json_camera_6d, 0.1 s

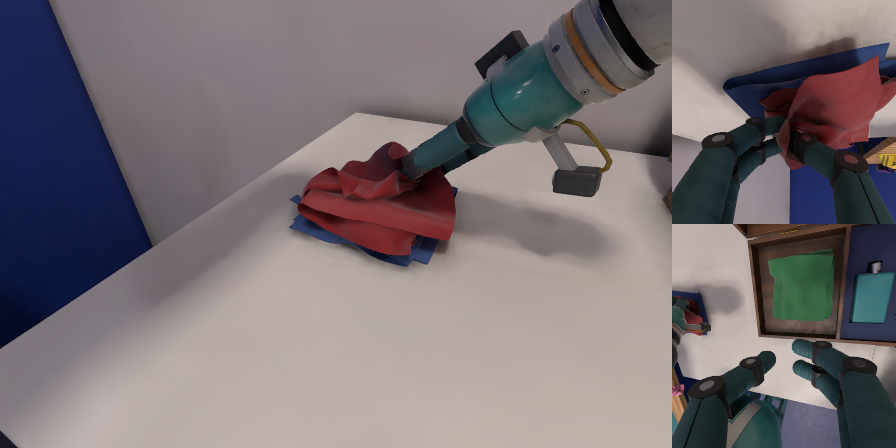R 417 -89 64, -27 69 67, 85 49 -16, 15, tips 0 -17 145, 12 16 147, -12 16 146. L 81 -56 328, -47 30 83, -73 40 -56, 0, tips 0 5 142, 12 -6 145, -12 -6 145. Base. Head 26 35. Camera 193, 0 -82 -58
{"right": {"position": [0.417, -0.089, 0.064], "rotation": [0.442, -0.525, 0.728, 0.855, 0.493, -0.163], "gripper": 0.015, "thumb": [0.000, -0.017, 0.145], "index": [0.012, 0.016, 0.147], "middle": [-0.012, 0.016, 0.146]}, "left": {"position": [0.081, -0.056, 0.328], "rotation": [0.495, 0.868, -0.031, -0.730, 0.396, -0.558], "gripper": 0.000, "thumb": [0.000, 0.005, 0.142], "index": [0.012, -0.006, 0.145], "middle": [-0.012, -0.006, 0.145]}, "base": [0.000, 0.000, 0.000], "head": [0.451, 0.618]}

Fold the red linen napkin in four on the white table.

{"right": {"position": [0.416, -0.089, 0.064], "rotation": [0.441, -0.525, 0.728, 0.855, 0.493, -0.163], "gripper": 0.015, "thumb": [0.000, -0.017, 0.145], "index": [0.012, 0.015, 0.147], "middle": [-0.012, 0.016, 0.147]}, "left": {"position": [0.082, -0.056, 0.328], "rotation": [0.484, 0.874, -0.039, -0.735, 0.382, -0.560], "gripper": 0.001, "thumb": [0.000, -0.011, 0.133], "index": [0.012, 0.007, 0.138], "middle": [-0.012, 0.008, 0.138]}, "base": [0.000, 0.000, 0.000], "head": [0.451, 0.618]}
